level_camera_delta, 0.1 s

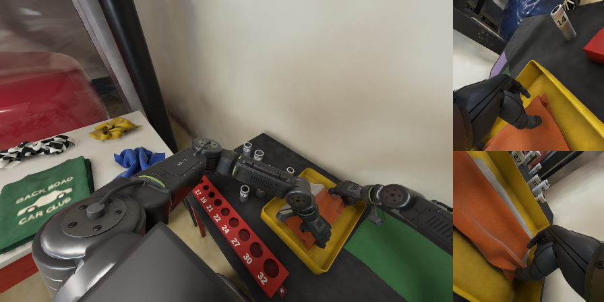R 448 556 306, 20 97 17, -63 -1 78, 28, tips 12 11 104, 13 68 105, 5 36 62, -8 34 56, -18 32 50. L 280 559 166, 14 98 10, -63 1 78, 27, tips 12 -12 105, 13 -66 106, 6 -37 62, -8 -34 56, -18 -33 50. Base. Head 36 44. Camera 602, 0 69 72, 100 0 0

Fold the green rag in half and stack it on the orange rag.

R504481495499501500501t500499500i500500500m500500500r500500500l500500500 L502480498500501500499t500500500i500500500m500500499l500500499 B500500500
